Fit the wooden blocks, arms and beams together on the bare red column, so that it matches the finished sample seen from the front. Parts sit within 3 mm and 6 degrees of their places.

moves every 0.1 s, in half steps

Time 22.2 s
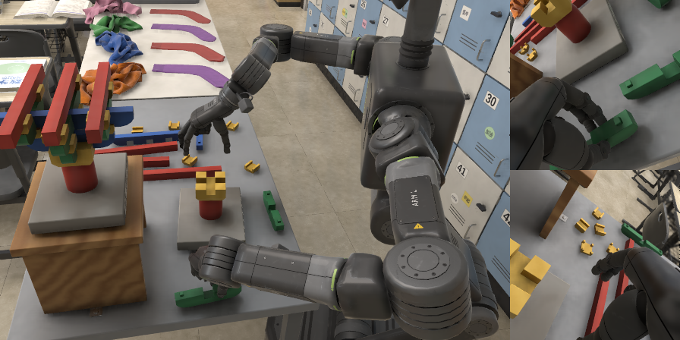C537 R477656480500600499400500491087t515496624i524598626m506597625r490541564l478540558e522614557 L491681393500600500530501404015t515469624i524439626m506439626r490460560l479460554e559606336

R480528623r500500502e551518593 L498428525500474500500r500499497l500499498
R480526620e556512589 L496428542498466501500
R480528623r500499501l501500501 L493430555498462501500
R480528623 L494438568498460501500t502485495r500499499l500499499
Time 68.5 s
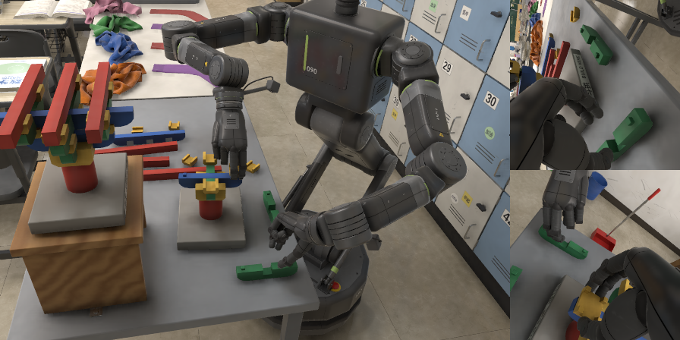C537 R497652453501600499509499400029t515523624i524568625m506568625r490543556l478542551e454611546 L523677412451587491518500402037t515477624i523426625m506426625r490459565l479461558e606636440

Li500498500r500501501
hold
R500498503
hold
Rt501507499i500496499m500497499
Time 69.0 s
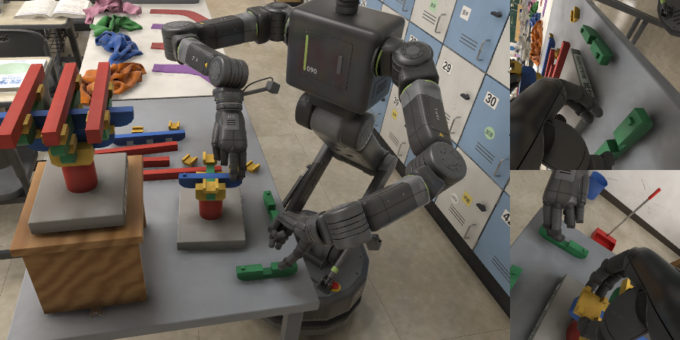C537 R497652453501600499509499400029t515523624i524568625m506568625r490543556l478542551e454612546 L523677412451587491518500402043t515482624i524424625m506424625r490460566l479461560e606636440

R500500503t500501500i500499500m500499500
Rt500499500i500501500m500501500
R500502503t500499500i500502500m500502500
Rt500498500i500503500m500503500
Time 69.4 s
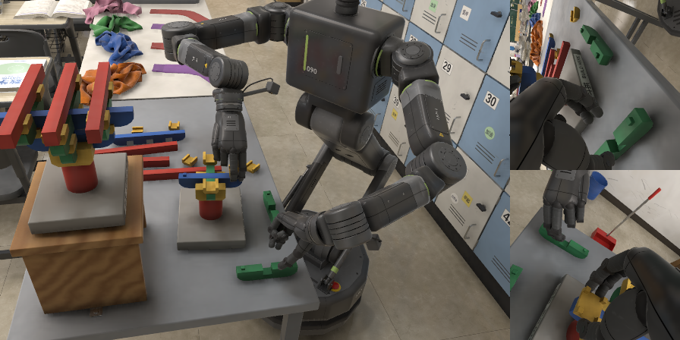C537 R497653453501600499509499400033t515521624i524569625m506569625r490543556l478542551e454612546 L523677412451587491518500402043t515482624i524424625m506424625r490460566l479461560e606636440

R500498503t500498500i500503500m500503500
R500486503t500492500i500509500m500509500r500498504l500499503
R498470504t500489500i500512500m500512500
R490452513500506500500t500492500r500498507l501498506
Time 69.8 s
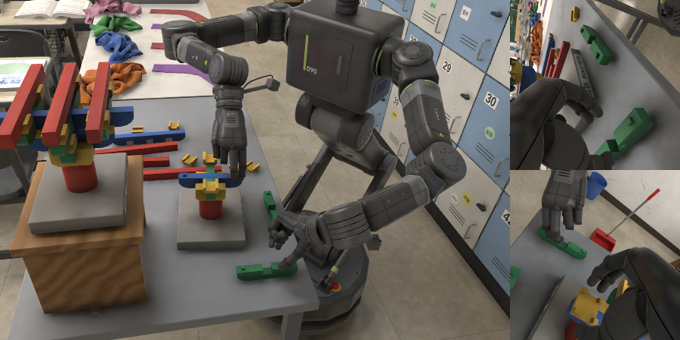C537 R497650453501600499509499400052t515513625i524580626m506580625r490541559l478541554e454611546 L523677412451587491518500402043t515482624i524424625m506424625r490460566l479461560e606636440

R478442526500518497500r500500504
R456450544499530496500i500502500r500500504l500500503e478470539
R436476564501538494500r500500502l500500502e467484564
R419502572501542494500r500500502l500500502e463498577
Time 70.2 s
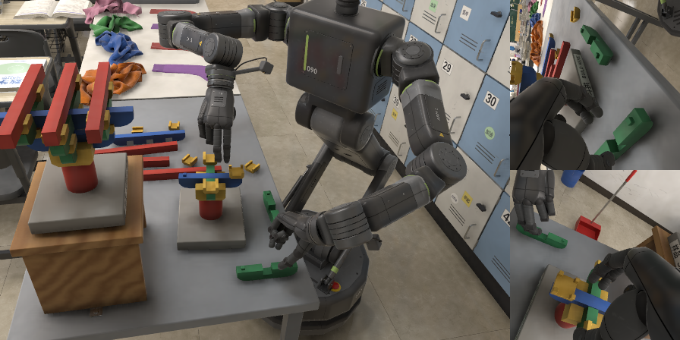C537 R488643462504600498488499401057t515511624i524583626m506583625r490541564l478540558e450606553 L523677412451587491518500402043t515482624i524424625m506424625r490460566l479461560e606636440

R411518571501542494500r500500502l501499502e465510581
R406524559499542496500
R399524547499542496500r500499501
R393522531499544496500r500499501
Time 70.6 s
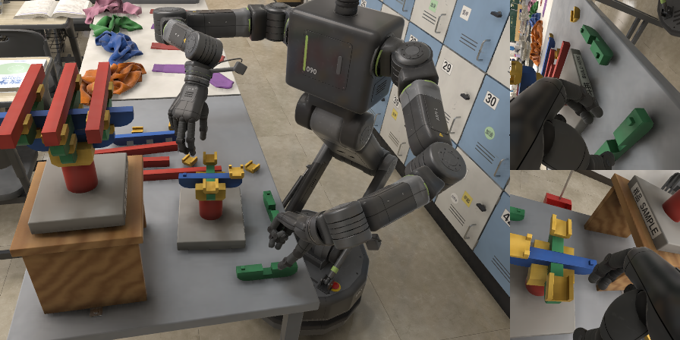C537 R469647472506600496461499408057t515511624i524583626m506583625r490541566l479539560e445609568 L523677412451587491518500402043t515482624i524424625m506424625r490460566l479461560e606636440

R389520517499544496500
R389518507499544496500
R389518501498542494500e499506508
R388522499496542495500e499506506
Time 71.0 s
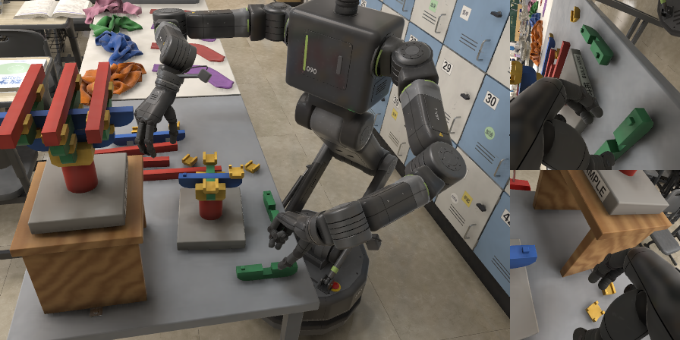C537 R451651473509599493439500421057t515511624i524583626m506583625r490540566l479539560e443611573 L523677412451587491518500402043t515482624i524424625m506424625r490460566l479461560e606636440

R391530500495544497500
R402548501496544498500
R419568499496544498500
R445586499496542498500
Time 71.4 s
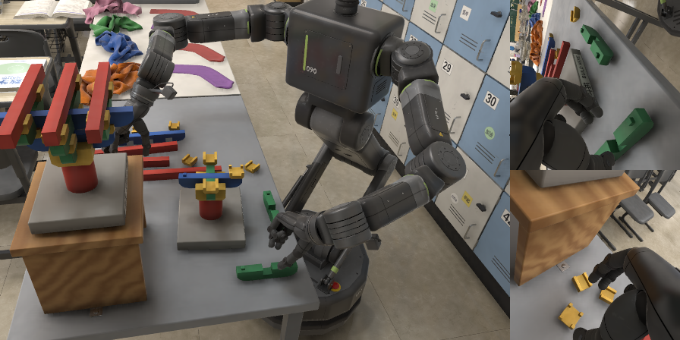C537 R430662472508599488417500444057t515511624i524583626m506583625r490540566l479539560e444615573 L523677412451587491518500402043t515482624i524424625m506424625r490460566l479461560e606636440

R469594500496540498500
R488588502496532498500e509536480
R500572503497522500500
R501548502498512501500
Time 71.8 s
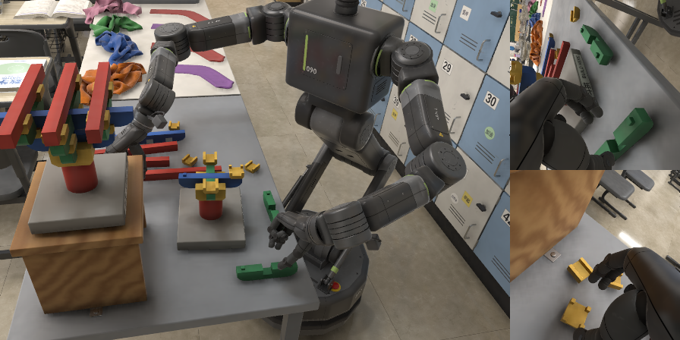C537 R427676472507599484408500461057t515511624i524583626m506583625r490540566l479539560e445622570 L523677412451587491518500402043t515482624i524424625m506424625r490460566l479461560e606636440

R504524502
hold
hold
R500498503
R500502503t500503500i500497500m500497500
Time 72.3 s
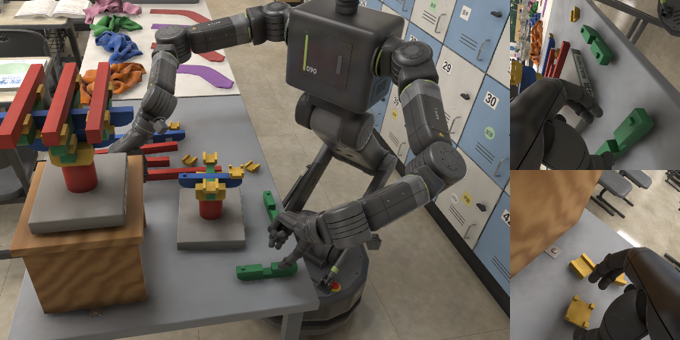C537 R427680472506599484407500463057t515511624i524583626m506583625r490540566l479539560e446624569 L523677412451587491518500402043t515482624i524424625m506424625r490460566l479461560e606636440

R500520503t500508500i500492500m500492500
R501540502t500512500i500488500m500488500
R503548500t500511500i500488500m500488500
R500540500t500511500i500494500m500490500
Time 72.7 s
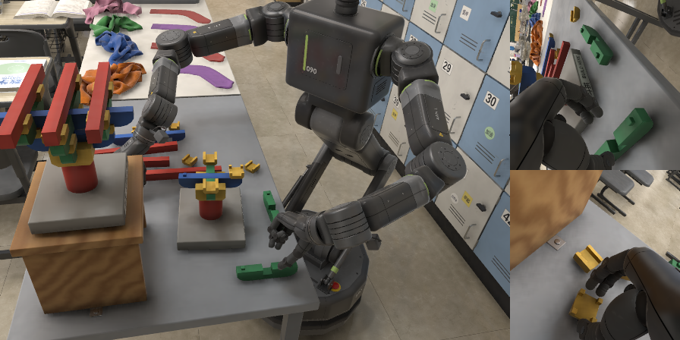C537 R427686472506599484407500463036t515521625i524572626m506572625r490540566l479539560e447627568 L523677412451587491518500402043t515482624i524424625m506424625r490460566l479461560e606636440

R501522502t500503500i500494500m500495500
R501504502t500499500i500499500m500499500
R501484502t501505498i499496499m500497498r500500499l500500499
R501462502t501512497i499495498m500495498r500500497l500500497
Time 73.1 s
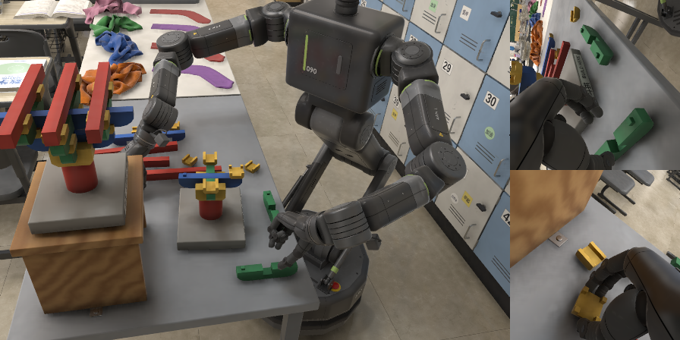C537 R427687472506599484407500463031t515522624i524568626m506568625r490540566l479539559e447628568 L523677412451587491518500402043t515482624i524424625m506424625r490460566l479461560e606636440

R507438502499504498500t501516496i499493498m500494498
R517422502499508498500r500500497l501500497e493464498
R534410500500510500500m500494498r500500497l501501497e495460494
R551408502501512502500m500493498e497456487
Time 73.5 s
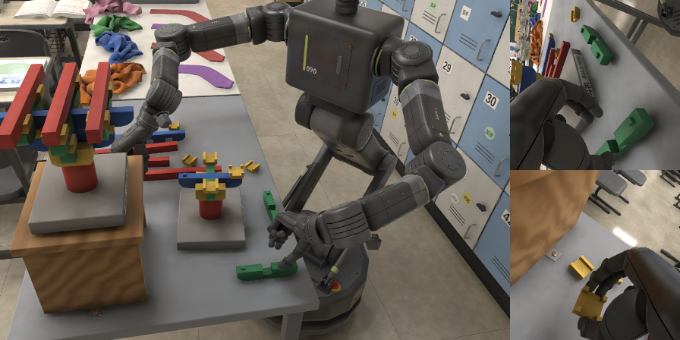C537 R431673472506598483406500467029t515524624i524568625m506568625r490540562l479540555e446622568 L523677412451587491518500402043t515482624i524424625m506424625r490460566l479461560e606636440

R575418503500514500500r500500497l500500498
R592430502500514500500r500500497l500500498
R604440497502514499500
R605444489502514499500
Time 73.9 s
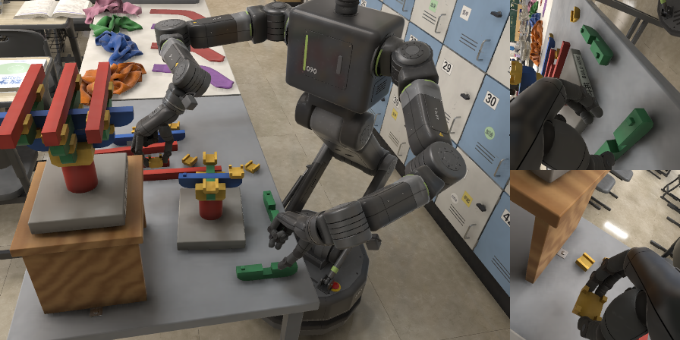C537 R446661472504598483403500475029t515524624i524568625m507568625r490540559l479540553e446617564 L523677412451587491518500402043t515482624i524424625m506424625r490460566l479461560e606636440

R598442474502514499500r500501498l500501498
R585438455500514500500e538468414
R567438437500514500500e549462405
R547444425500512500500t502514497r499501499l500501499
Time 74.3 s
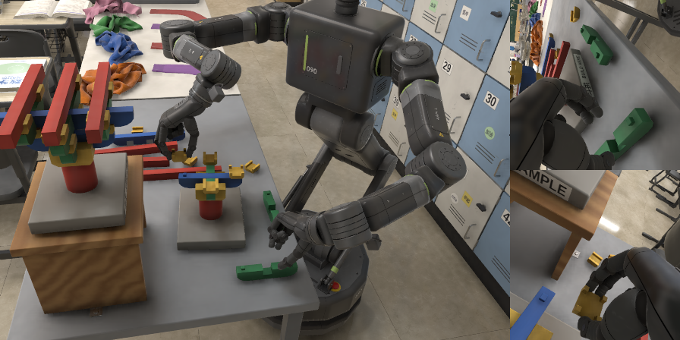C537 R463649462502598483401500486029t515524624i524568625m507568625r491541557l479541551e453611548 L523677412451587491518500402043t515482624i524424625m506424625r490460566l479461560e606636440

R531464428502510499500
R521488438500508500500
R512512461500508500500r500502499
R504526483
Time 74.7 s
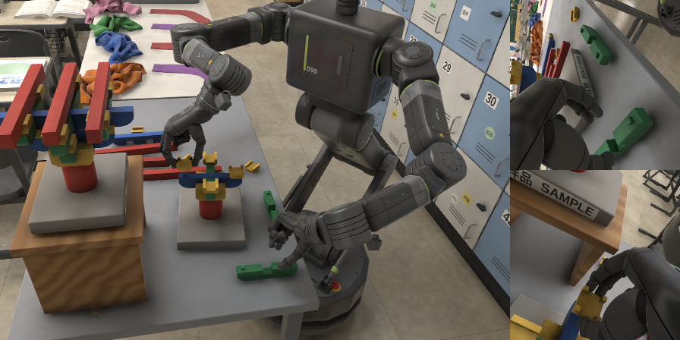C537 R467647451502599484400500491029t515524624i524568625m507568625r490542556l478541551e462609536 L523677412451587491518500402043t515482624i524424625m506424625r490460566l479461560e606636440

R499520498
R500508503
hold
hold
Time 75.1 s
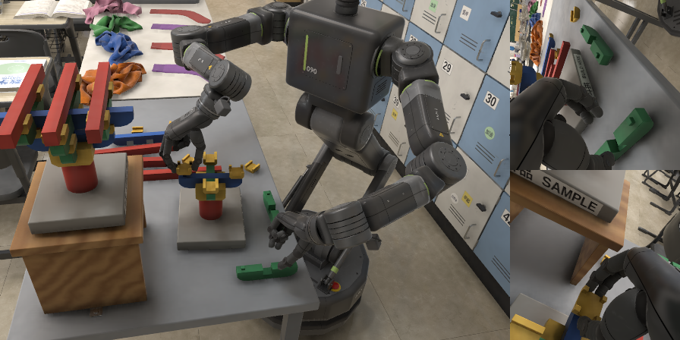C537 R467650451502599483400500492029t515524624i524568625m507568625r490543556l478541551e463611535 L523677412451587491518500402043t515482624i524424625m506424625r490460566l479461560e606636440

hold
hold
hold
R501498502
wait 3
R498500504500498503500
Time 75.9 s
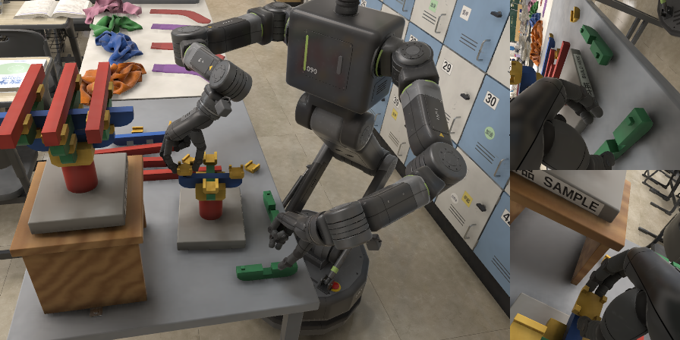C537 R467650451502599483400500492029t515524624i524568625m507568625r490543556l478541551e463611535 L523677412451587491518500402043t515482624i524424625m506424625r490460566l479461560e606636440

R499504506499496506500
R499506506
R499506506
R500506503500498500500
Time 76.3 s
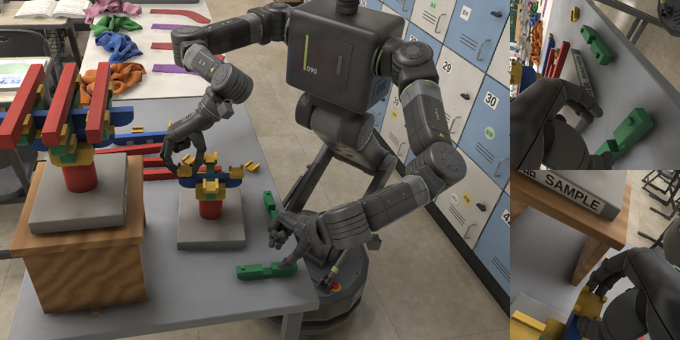C537 R467651451499599483401498490029t515524624i524568625m507568625r490543556l478541551e462611535 L523677412451587491518500402043t515482624i524424625m506424625r490460566l479461560e606636440

R500508503
hold
hold
Rt500513497m499493497
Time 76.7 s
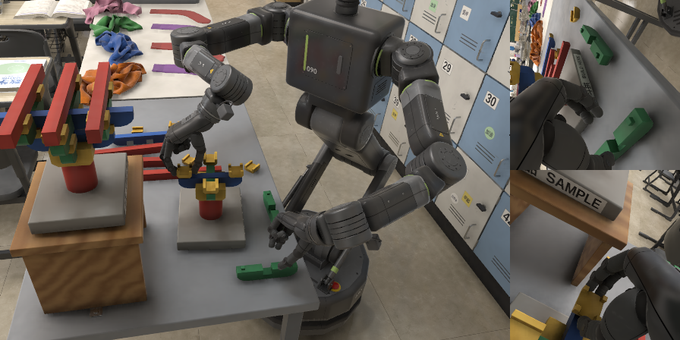C537 R467652451499599483401498489029t515524624i524568625m507568625r490543556l478541551e462612536 L523677412451587491518500402043t515482624i524424625m506424625r490460566l479461560e606636440

hold
hold
R501496504
R501490504
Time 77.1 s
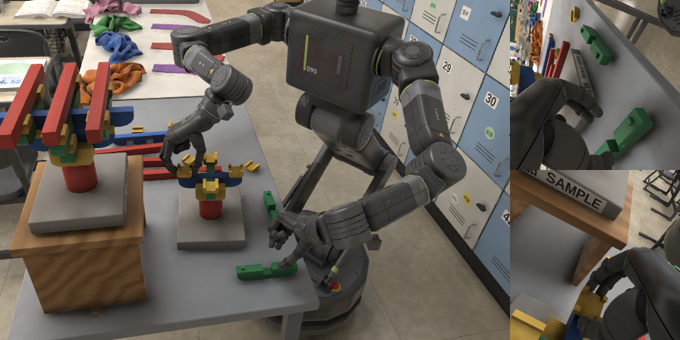C537 R467652451500599483401498489029t515524624i524568625m506568625r490543556l478541551e462612536 L523677412451587491518500402043t515482624i524424625m506424625r490460566l479461560e606636440

R500488503
R500488503
R500492503
hold
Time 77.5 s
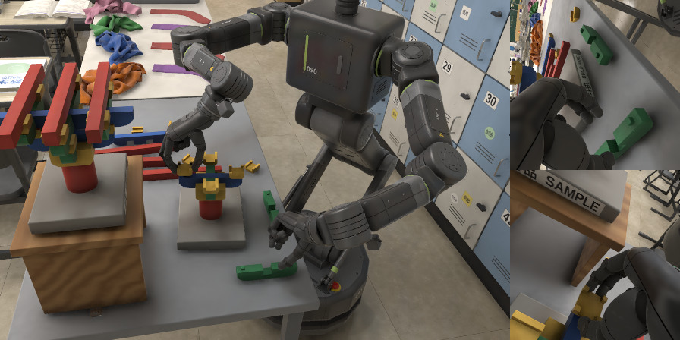C537 R467650451500599483401498489029t515524624i524568625m506568625r490543556l478541551e462611536 L523677412451587491518500402043t515482624i524424625m506424625r490460566l479461560e606636440

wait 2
R500498503496502498500
R501500504493502498500
R501504504
R500506503
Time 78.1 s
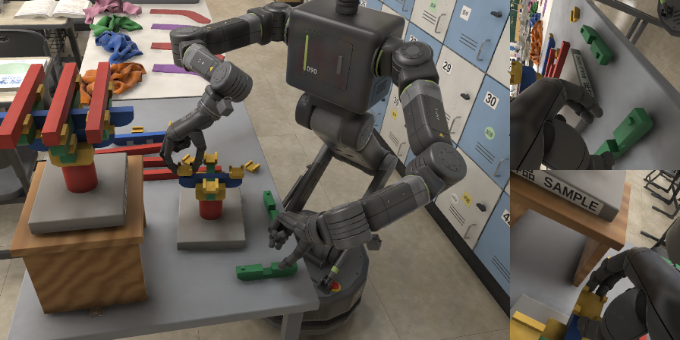C537 R467651451500598480401498490029t515524624i524568625m506568625r490543556l478541551e462612536 L523677412451587491518500402043t515482624i524424625m506424625r490460566l479461560e606636440

R500506503
R500506503e500498500
R500504503
hold
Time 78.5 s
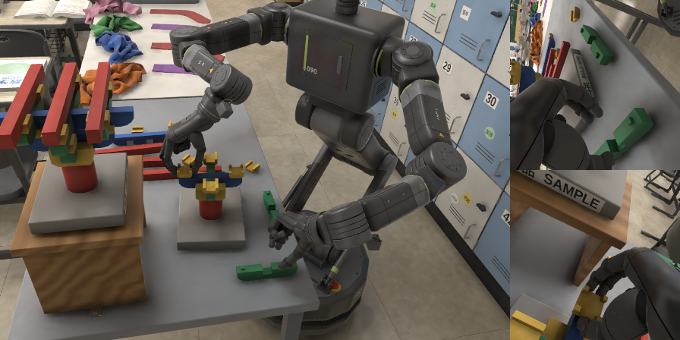C537 R467652451500598480401498490029t515524624i524568625m506568625r490543556l478541551e462612537 L523677412451587491518500402043t515482624i524424625m506424625r490460566l479461560e606636440

hold
hold
R500494503
R500488503
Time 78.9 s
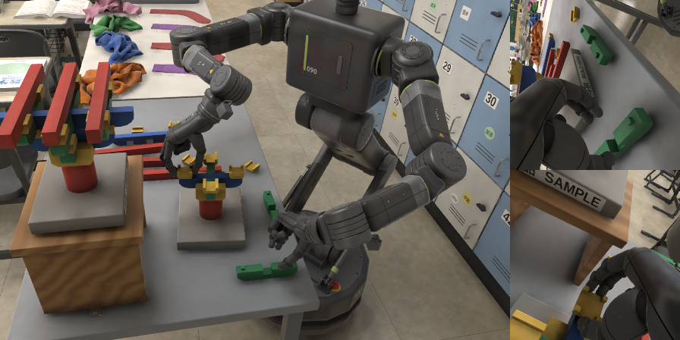C537 R467652451500598480401498490029t515524624i524568625m506568625r490543556l478541551e462612536 L523677412451587491518500402043t515482624i524424625m506424625r490460566l479461560e606636440

R500484503
R500488503
R500492503
hold
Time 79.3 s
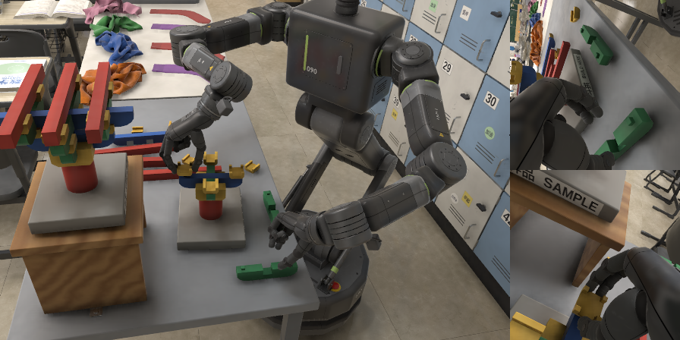C537 R467650451500598480401498490029t515524624i524568625m506568625r490543556l478541551e462611536 L523677412451587491518500402043t515482624i524424625m506424625r490460566l479461560e606636440

hold
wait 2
R500500503499498498500
R500502503
R500504503
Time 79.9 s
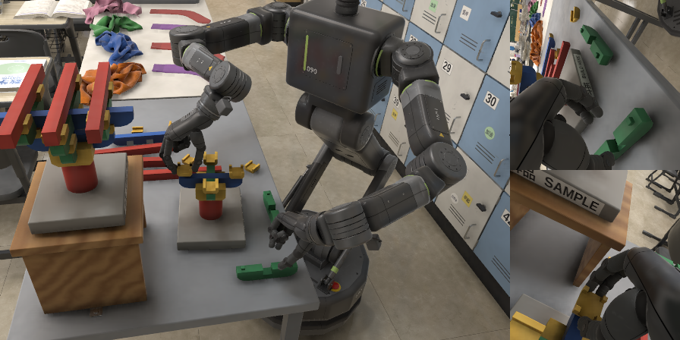C537 R467651451501598480401499489029t515524624i524568625m506568625r490543556l478541551e461611537 L523677412451587491518500402043t515482624i524424625m506424625r490460566l479461560e606636440

R500504503
R500504503
hold
hold
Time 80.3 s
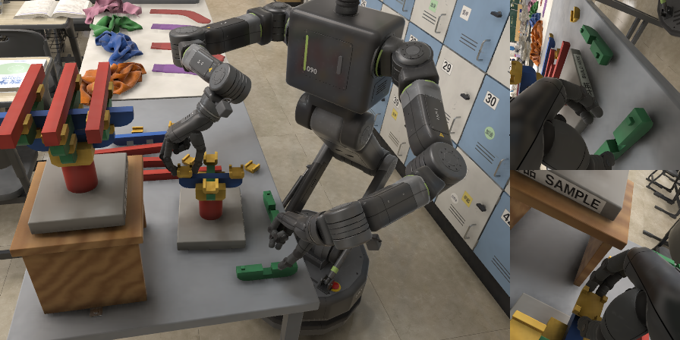C537 R467651451501598480401499489029t515524624i524568625m506568625r490543556l478541551e461612537 L523677412451587491518500402043t515482624i524424625m506424625r490460566l479461560e606636440

R501498502
hold
R503498503
hold
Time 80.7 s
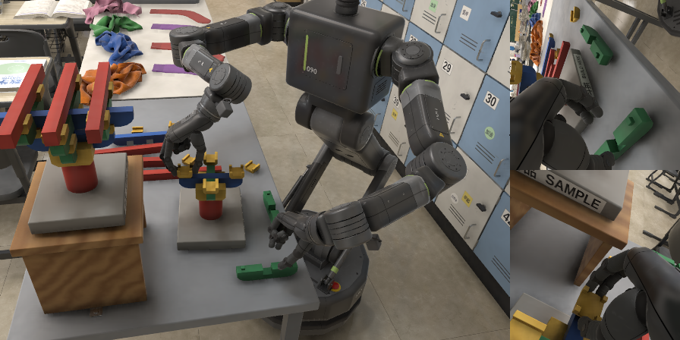C537 R467651451501598480401499489029t515524624i524568625m506568625r490543556l478541551e461612537 L523677412451587491518500402043t515482624i524424625m506424625r490460566l479461560e606636440

R501498504
R499498506
R498498504
hold
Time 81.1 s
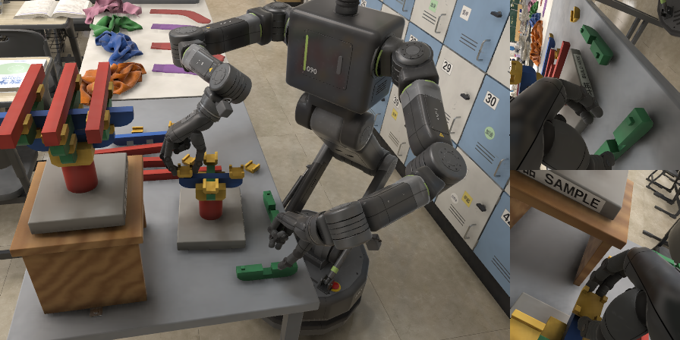C537 R467652451501598480401499489029t515524624i524568625m506568625r490543556l478541551e461612537 L523677412451587491518500402043t515482624i524424625m506424625r490460566l479461560e606636440

R498498501
R500498500
R500500500
R500500503
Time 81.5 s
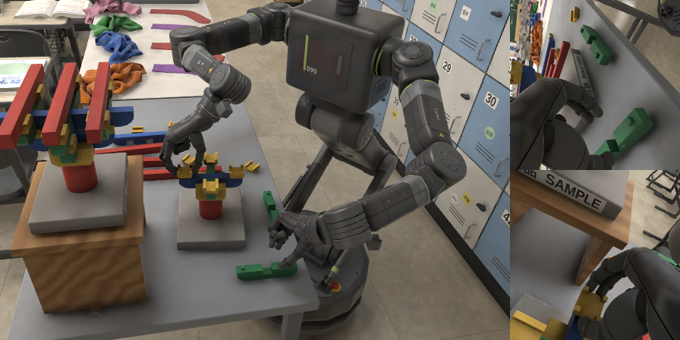C537 R467652451501598480401499489029t514524624i524568625m506568625r490543556l478541551e461612537 L523677412451587491518500402043t515482624i524424625m506424625r490460566l479461560e606636440

R501500504
R501500504
hold
hold
hold
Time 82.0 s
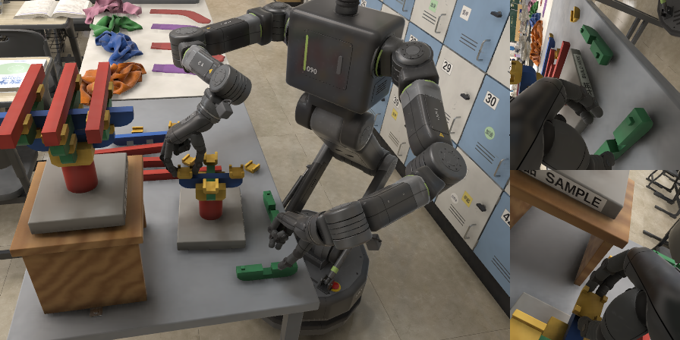C537 R467652451501598480401499489029t515524624i524568625m506568625r490543556l478541551e461612537 L523677412451587491518500402043t515482624i524424625m506424625r490460566l479461560e606636440

R500498503t500507499i500496499m500497499 L500520503t500494500i500505500m500506500
R500500503t500499500i500499500m500499500 L498540501t500488500i500511500m500511500
R500502503i500501500m500501500 L500552503t500488500i500512500m500512500
Rt500499500i500502500m500502500 L501538502t500489500i500512500m500512500
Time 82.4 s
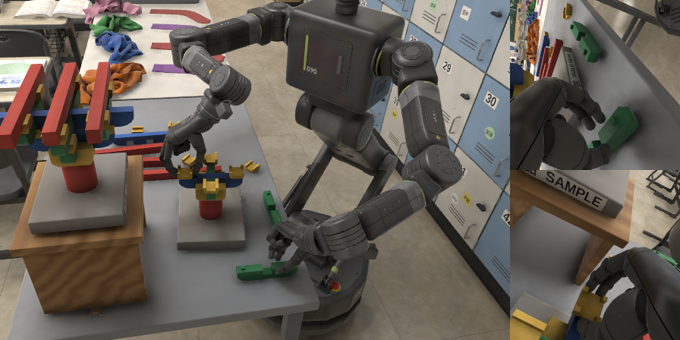C537 R467653451501598480401499489032t514522624i524569625m506569625r490543556l478541551e461613537 L523684411451587491518500402022t515472624i524435625m506435625r490460566l479461560e605638441

Rt500499500i500503500m500503500 L500522503t500492500i500505500m500505500
R501494504t500497500i500503500m500503500 L500508503t500500501i500505500m500505500
R498480504t500492500i500508500m500508500r500499504l500499503 Lt501497498i500502499m500502498
R497462503t501494500 Lt502491496i499504498m500505497r500500498l501499498
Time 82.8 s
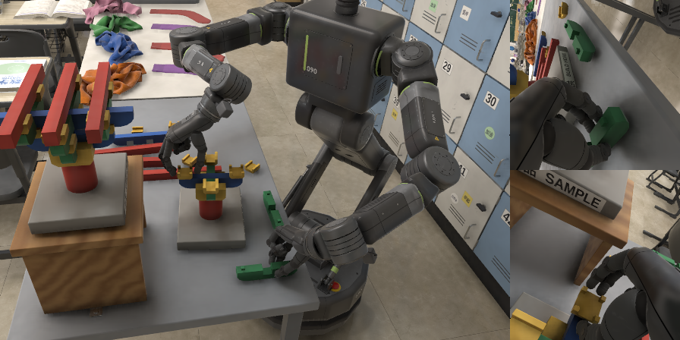C537 R467651451501598480401499489043t514517624i524575625m506575625r490542557l478541552e461612537 L523687412451587491518500402017t515471625i524439625m506439625r490460566l479461560e604640441

R492442506r500498507l501498506 Lt502485495i499505498m500505497r500500497
R485430513i500502500m500502500l500499503e494462508 Ll501500497
R457434530498498501500t500499500r500500504e474464534 Li499506498m500506498r500500497l500500497
R432452546r500500502l500500502e461476553 L500492503r500500497
